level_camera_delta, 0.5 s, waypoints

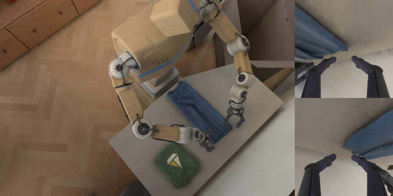R 368 1174 67, 68 72 -14, 19 1 98, 39, tips 0 -28 146, 0 27 146. L 492 1175 160, 6 72 -69, 100 0 10, 39, tips 0 28 146, 0 -27 147. Base. Camera 1941, -1 96 28, 100 2 0

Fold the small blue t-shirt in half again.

R499525505500500500501t500501500i500499500 L495523506500499499501t500500500i500500500 B500500500
